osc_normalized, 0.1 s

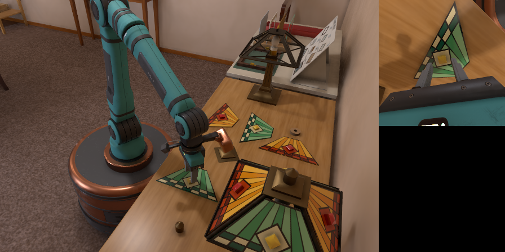R 603 -105 49, 0 0 -100, -90 44 0, 45. Base. Camera 1061 -620 809, -53 58 -62, 74 68 1

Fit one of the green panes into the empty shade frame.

[0.000, 0.000, 0.000, 0.000, 0.000, 0.000, 0.17, 0.000, 0.000, 0.000]
